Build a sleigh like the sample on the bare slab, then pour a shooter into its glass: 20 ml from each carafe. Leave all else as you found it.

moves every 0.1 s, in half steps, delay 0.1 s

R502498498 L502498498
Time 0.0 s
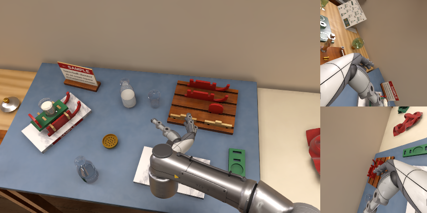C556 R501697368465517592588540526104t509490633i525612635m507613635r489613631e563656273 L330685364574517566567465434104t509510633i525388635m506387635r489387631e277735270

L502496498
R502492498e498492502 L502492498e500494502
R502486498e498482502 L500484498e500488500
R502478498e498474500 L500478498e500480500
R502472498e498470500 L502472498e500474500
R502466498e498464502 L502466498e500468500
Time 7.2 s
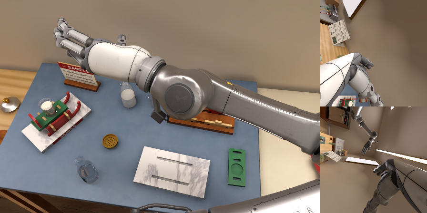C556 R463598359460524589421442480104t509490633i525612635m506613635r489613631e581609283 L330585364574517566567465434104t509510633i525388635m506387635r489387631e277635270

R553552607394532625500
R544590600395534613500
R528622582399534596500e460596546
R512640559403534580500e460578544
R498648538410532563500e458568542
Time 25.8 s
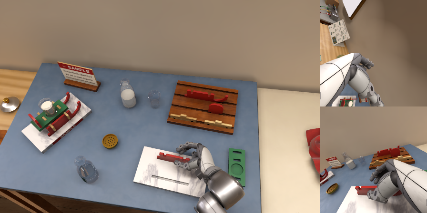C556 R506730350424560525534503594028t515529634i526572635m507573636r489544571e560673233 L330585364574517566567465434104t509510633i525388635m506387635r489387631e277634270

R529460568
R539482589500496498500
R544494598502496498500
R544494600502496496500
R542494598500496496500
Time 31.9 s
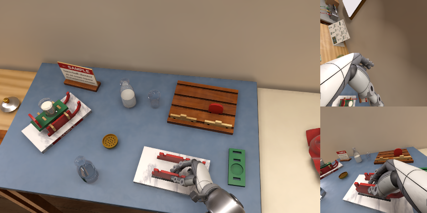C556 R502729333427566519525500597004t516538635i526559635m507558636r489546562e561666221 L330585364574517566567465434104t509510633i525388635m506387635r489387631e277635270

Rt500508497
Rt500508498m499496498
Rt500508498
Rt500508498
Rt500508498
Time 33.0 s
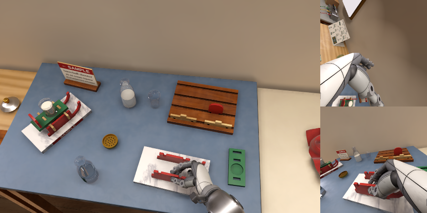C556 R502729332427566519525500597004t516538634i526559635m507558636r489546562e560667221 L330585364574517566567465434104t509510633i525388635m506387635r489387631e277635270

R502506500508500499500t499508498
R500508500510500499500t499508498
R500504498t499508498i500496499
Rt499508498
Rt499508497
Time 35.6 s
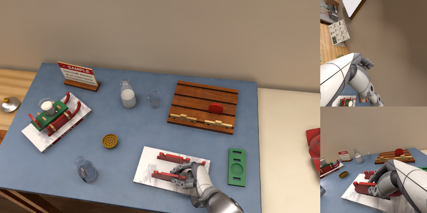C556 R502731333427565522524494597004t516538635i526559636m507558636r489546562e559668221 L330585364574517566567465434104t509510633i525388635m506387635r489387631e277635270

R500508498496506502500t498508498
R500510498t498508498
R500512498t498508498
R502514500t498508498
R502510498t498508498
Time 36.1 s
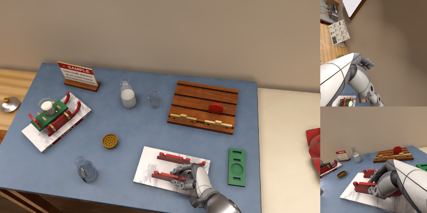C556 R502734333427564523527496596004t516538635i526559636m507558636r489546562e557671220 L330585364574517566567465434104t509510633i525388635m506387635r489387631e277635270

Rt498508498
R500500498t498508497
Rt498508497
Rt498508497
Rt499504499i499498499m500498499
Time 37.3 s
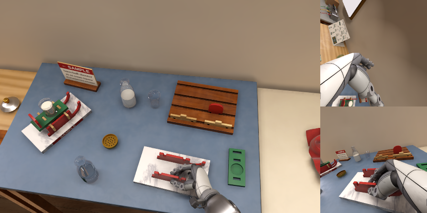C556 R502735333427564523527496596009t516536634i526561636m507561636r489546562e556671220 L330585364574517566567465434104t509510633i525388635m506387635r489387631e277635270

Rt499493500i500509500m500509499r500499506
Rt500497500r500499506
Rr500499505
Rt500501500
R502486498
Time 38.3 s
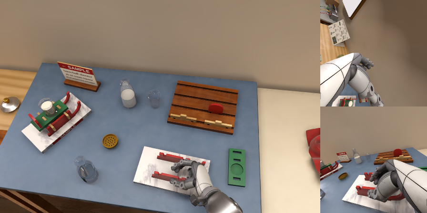C556 R502729333427564523527496596024t515530635i525571636m507571635r489544571e558669219 L330585364574517566567465434104t509510633i525388635m506387635r489387631e277635270

hold
R507484505t500498500i500502500m500502500
R518458520500500498500
R536450541
R554468561500500496500
R566488576
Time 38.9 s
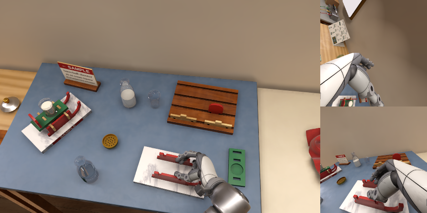C556 R507722339428565522526496596028t515528635i525573636m507572635r489544571e562665223 L330585364574517566567465434104t509510633i525388635m506387635r489387631e277635270

R568498582498498496500
R570502582
R568500582498500496500
R568500580500500496500
R568498580499500494500
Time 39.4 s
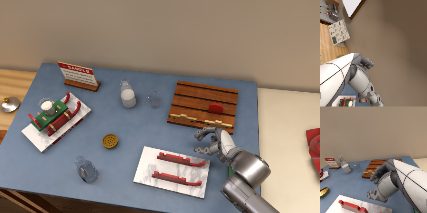C556 R525722361429567520525497597028t515528635i525573636m507572635r489544571e575654246 L330585364574517566567465434104t509510633i525388635m506387635r489387631e277635270

R568500580
R568500580497500494500
R566508576e502462602
R563522570
R545538552500500496500
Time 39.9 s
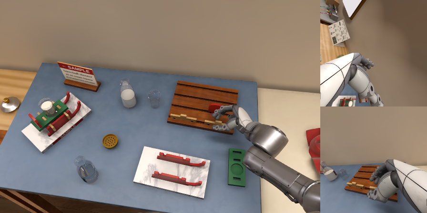C556 R542724381431570519524498597028t515528635i525573636m507572635r489544571e579641273 L330585364574517566567465434104t509510633i525388635m506387635r489387631e277634270

R525544528
R507536507
R500518498
hold
hold
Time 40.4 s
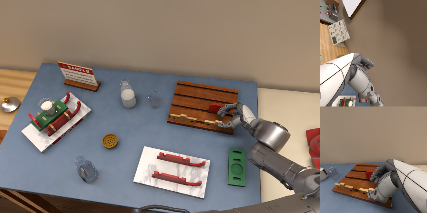C556 R547732387432571519524498597028t515528635i525573636m507573635r489544571e576645284 L330585364574517566567465434104t509510633i525388635m506387635r489387631e277635270

hold
hold
R498512498498500500500t501503500i500497500m500498500
R498524498t501507500i500494500m500495500
R498530498i500494500
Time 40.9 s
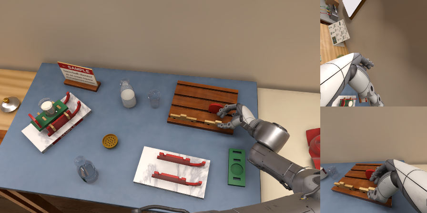C556 R547734387432571518524498597026t515530635i525572636m507572635r489544571e576646284 L330585364574517566567465434104t509510633i525388635m506387635r489387631e277635270

R498528498t501506500i500494500m500495500
R498514498t501505500i500494500m500495500
Rt501505500i500494500m500495500
Rt501505500i500493500m500495500
Rt501505500i500493500m500495500
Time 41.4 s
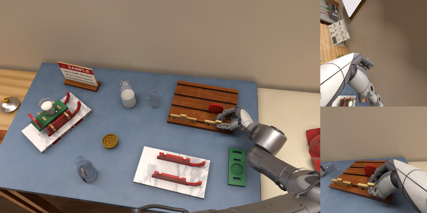C556 R547738387432571518524498597009t516538635i525563636m507564635r489544571e574650286 L330585364574517566567465434104t509510633i525388635m506387635r489387631e277635270

R500498498t500501500i500498499m500495500
R500494498t500500499m500495500
R500476498t501507498i499494498m500499499
R498454496t502514496i499492498m500497498r500500498
R493440493500496500500t502520494i498490497m499495496r500500497
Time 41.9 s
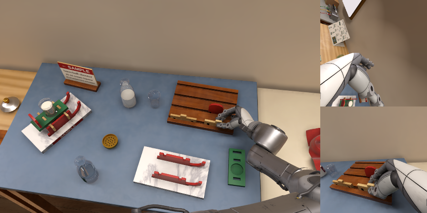C556 R547737387432571518524499597005t516538635i526559636m507559636r489544571e574648285 L330585364574517566567465434104t509510633i525388635m506387635r489387631e277635270

R487438487500488500500t502520494i498490497m499492496r500500497
R474450482500478500500t502518494r500500497
R461468474500470500500t502518493i497489496r500500497
R457480470500464500500t502518493r500500497
R455486468498462502500t502518493r500501497
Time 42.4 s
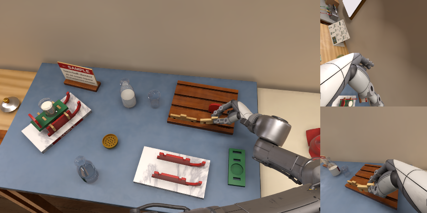C556 R540724383430571507508498600003t517540635i526558636m506560635r489544566e578635286 L330585364574517566567465434104t509510633i525388635m506387635r489387631e277635270

R455488468498462502500t502518493i498490496r500501497
R454490466498462500500t502518493r500501497
R453490466500460500500t502518494r500501497
R452490466500460500500t502518494
R451490469498462500500t502518494r500501498
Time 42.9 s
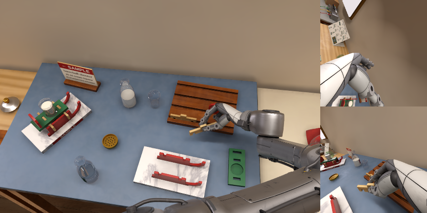C556 R528721374432571483474499597003t517540635i526558636m506560635r489545562e577630294 L330585364574517566567465434104t509510633i525388635m506387635r489387631e277635270

R451490469498462500500t502518494r500501499
R451490469500462500500t502518494
R453492466500462500500t502518494
R451492467498460500500t502518494
R451492469498460500500t502518494
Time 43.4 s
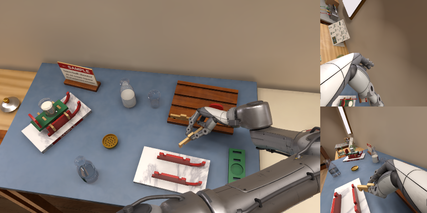C556 R516719365442572462444499583003t517540635i526558636m506560635r489546560e574628301 L330585364574517566567465434104t509510633i525388635m506387635r489387631e277635270

R451492469498462500500t502518494
R449496467498462502500t502518494
R449498467500462500500t502518494
R449498469500462500500t502518494
R451498467500462500500t502518494
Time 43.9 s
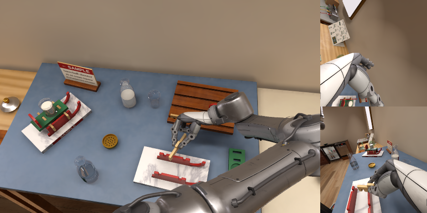C556 R504718356458571444420500560003t517540635i526558636m506560635r489546560e570629309 L330585364574517566567465434104t509510633i525388635m506387635r489387631e277635270

R449498467498462500500t502518494
R451498467498462500500t502518494
R455500470500464500500t502518494
R465512475500474500500t502518494
R478520484500484500500t502518494
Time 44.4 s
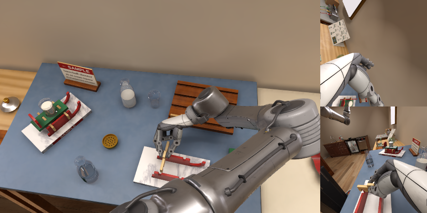C556 R493719348478571433405500531003t517540635i526558636m506560635r489546560e563631319 L330585364574517566567465434104t509510633i525388635m506387635r489387631e277634270

R491518491t502518494
Rt502518493
Rt502518493
Rt502518494
Rt502518494
R502502498498504500500t502518494
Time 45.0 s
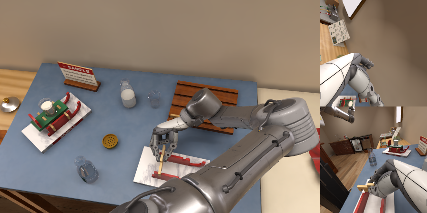C556 R491722346482571432404500526003t517540635i526558636m506560635r489546560e560633322 L330585364574517566567465434104t509510633i525388635m506387635r489387631e277635270

R504506498496508500500t502518494
R504508498494510501500t502518494
R504506496496510500500t502518494
R502504496498506500500t502518494
Rt502518493
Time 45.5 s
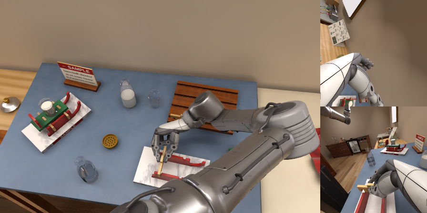C556 R491723346477569431405501532003t517540635i526558636m506560635r489546560e561635320 L330585364574517566567465434104t509510633i525388635m506387635r489387631e277635270

Rt502518493
R500498498t502518493
Rt501518494
R500500498500502498500t501518494
R500502498t501518494
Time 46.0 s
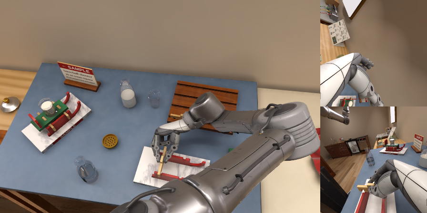C556 R491724346476568431406501533003t517540634i526558636m506560635r489546560e561635320 L330585364574517566567465434104t509510633i525388635m506387635r489387631e277635270

R500506498t501518494
R500510498t501518494
R500512498t501518494
R502516498t501518494
R502518498t501518494
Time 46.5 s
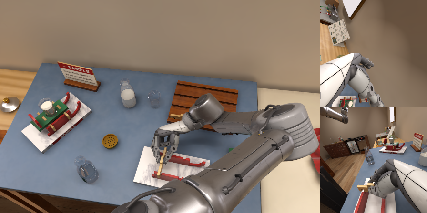C556 R491726346476568431406502534003t517540635i526558636m506560635r489546560e561636320 L330585364574517566567465434104t509510633i525388635m506387635r489387631e277635270

R502518496t501518494
R500518496t501518494
R500518498t501518494
R500512498t501518494
R500504498t501518494
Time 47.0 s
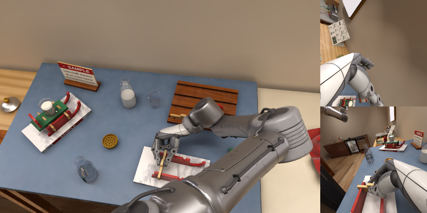C556 R491731346476568431406502534003t517540635i526558636m506560635r489546560e559640321 L330585364574517566567465434104t509510633i525388635m506387635r489387631e277635270

Rt501518493
Rt501519493
Rt501514495i498492497m500495497
Rt500505499i499497499m500498499
Rt500499500i500501500m500501500
hold
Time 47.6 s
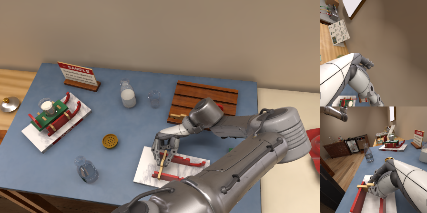C556 R491731346476568431406502534004t517539635i527558636m507560635r489546560e559640321 L330585364574517566567465434104t509510633i525388635m506387635r489387631e277635270

Rt500499500i500501500m500501500
Ri500501500m500501500
Rt500498500i500503500m500503500
Rt499494499i499508499m500506500r500499503
Rt499492499i499511500m500509500r500499506
Rt499494499i499509499
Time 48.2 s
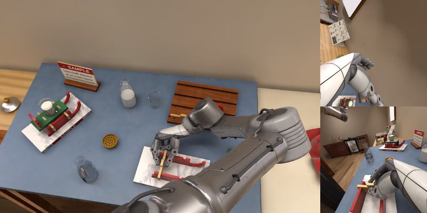C556 R491732346476568431406502534011t516536635i526562636m507564635r489546561e559640321 L330585364574517566567465434104t509510633i525388635m506387635r489387631e277635270

Rt500498500m500504500r500499506
Ri500501500r500499505
R502494498r500498504
R502474498r500499503
R500458498
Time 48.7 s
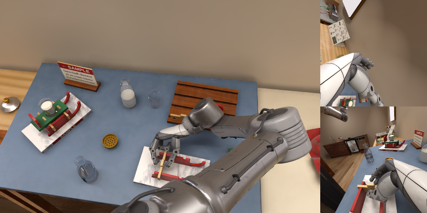C556 R491731346476568431406502534024t515531634i526571636m507571635r489544570e559640321 L330585364574517566567465434104t509510633i525388635m506387635r489387631e277635270

R500466498
R500484498
hold
hold
R507486509500510500500t500498500i500501500m500502500
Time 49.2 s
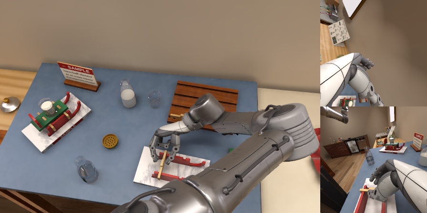C556 R491725346477569431406502534024t515531634i526571636m507571635r489544571e561636320 L330585364574517566567465434104t509510633i525388635m506387635r489387631e277635270

R514474521500520500500i500502500
R519478530500528500500
R522492536500534500500
R524502538502538500500
R526504540502538500500
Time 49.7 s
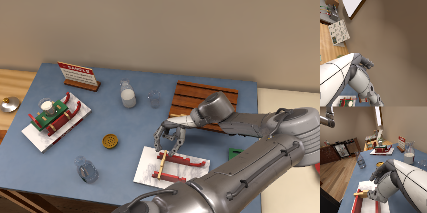C556 R494722354462568438416502554028t515529634i526573636m507573635r489544571e565633316 L330585364574517566567465434104t509510633i525388635m506387635r489387631e277635270

R524504538502538500500
R522504538502538500500
R522504538502538500500
R522504536502538500500
R522504536504538500500
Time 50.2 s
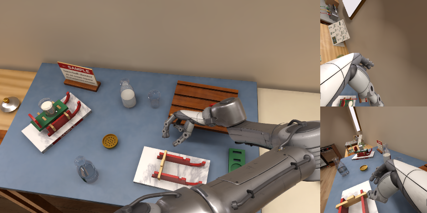C556 R500723365444569454438502579028t515529634i526573636m507573635r489544571e569635309 L330585364574517566567465434104t509510633i525388635m506387635r489387631e277635270

R522504538504538498500
R522504538502538498500
R522506536502538500500
R520508536502538500500
R518510536502538500500
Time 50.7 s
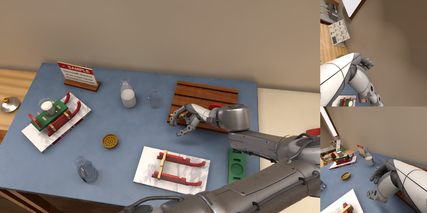C556 R505725376433570476468501595028t515529634i526573636m507573635r489544571e572637302 L330585364574517566567465434104t509510633i525388635m506387635r489387631e277635270

R520510536502538500500
R520510536502538498500
R518508536504538498500
R516510537504538500500
R517510534502536500500
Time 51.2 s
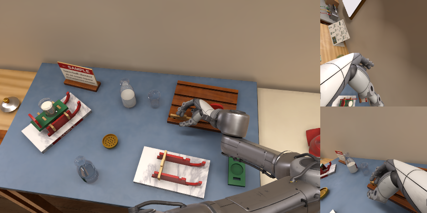C556 R510727387429570500500500600028t515529634i526573636m507573635r489544571e572645294 L330585364574517566567465434104t509510633i525388635m506387635r489387631e277635270

R517510532502534498500
R512516525502528498500
R508522515502520500500
R503516508
hold
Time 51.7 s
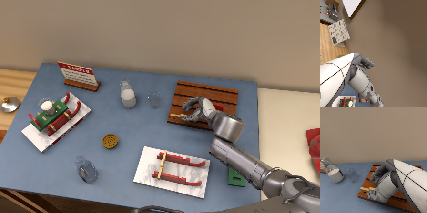C556 R514732395431570517524500597028t515529634i526573636m507573635r489544571e569660286 L330585364574517566567465434104t509510633i525388635m506387635r489387631e277635270

hold
hold
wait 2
R498498498
hold
hold
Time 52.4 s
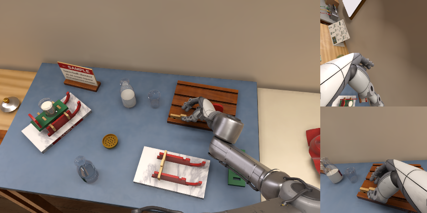C556 R514732395431571518524499597028t515529634i526573636m507573635r489544571e568661286 L330585364574517566567465434104t509510633i525388635m506387635r489387631e277635270

hold
R500510498t501504500i500495500m500497500
R500524498t501505500i500494500m500495500
R500530498500502500500t501505500i500494500m500495500
R500526500t501504500i500493500m500495500
R500514498t501504500i500494500m500495500
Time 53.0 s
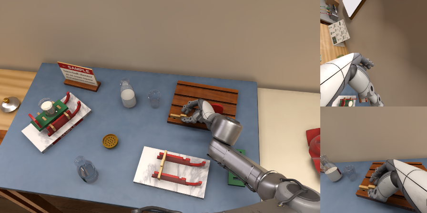C556 R514736395431571518524499597019t516533634i526567636m507568635r489544571e566664286 L330585364574517566567465434104t509510633i525388635m506387635r489387631e277635270

Rt501504500i500493499m500495500
Rt501504500i500493499m500495500
R500500498t501504500i500494500m500495500
Rt500499500i500498500m500495500
R500494498i499501500m500495500
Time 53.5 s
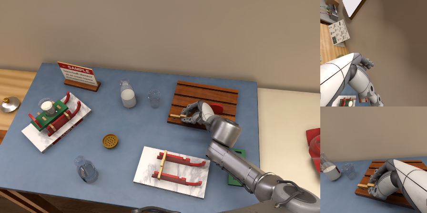C556 R513738395432571518525499597006t516538634i526559636m507561635r489544571e565666286 L330585364574517566567465434104t509510633i525388635m506387635r489387631e277635270

R500474496t500504499i499496499m500499499
R499456492500504500500t501512497i499493498m500498498r500500498
R496456476500514500500t502518495i498491497m500495497r500500497
R492466459500526500500t502518494i498491496m499493496r500500497
R493476448502536500500t502517494m499492496r500500497
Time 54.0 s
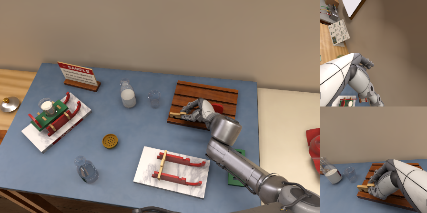C556 R513732394433571521529499596004t517538634i526557636m507560635r489544570e567665282 L330585364574517566567465434104t509510633i525388635m506387635r489387631e277635270

R495480446502540500500t502516494i498490496r500500497
R495482444500540502500t502516495r500500497
R493482446500540502500t502516495r500500497
R493484446500540500500t502516495r500501497
R491484447500540500500t502516495r500501497
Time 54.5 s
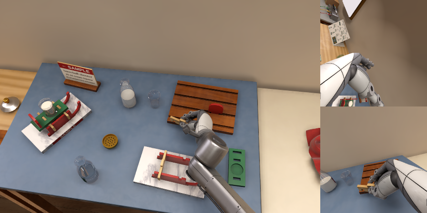C556 R512726381443571542559499581003t517539634i527557636m507559635r489544565e557682257 L330585364574517566567465434104t509510633i525388635m506387635r489387631e277635270

R491484447502538500500t502516495r500501497
R491484447502538500500t502516495e420550446
R491484447500540502500t502516495r500501498e419544454
R491484447500540502500t502516495e416540460
R489486449500540500500t502516494m500493497r500502499e412538464
